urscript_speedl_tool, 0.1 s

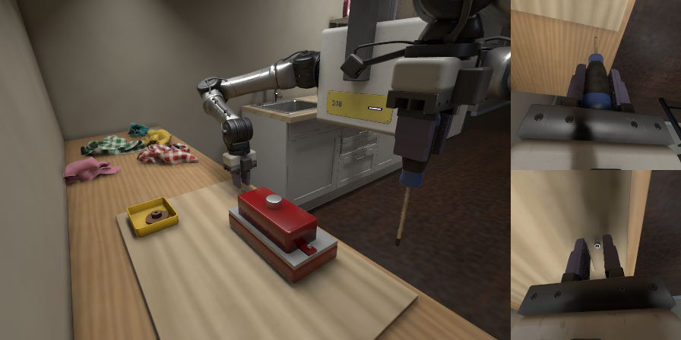R -59 374 769, 1 100 0, 82 0 57, 22. L 206 110 317, 0 100 0, 82 0 57, 29. Base. Camera 427, -1 40 92, 100 3 0

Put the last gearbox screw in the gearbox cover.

speedl(in_tool([0.000, 0.000, 0.040, 0.00, 0.00, 0.00]), a=5) # right
rq_move(197) # right
speedl(in_tool([0.000, 0.000, 0.000, 0.00, 0.00, 0.00]), a=5) # left
rq_move(254) # left
set_base([0.000, 0.000, 0.00])
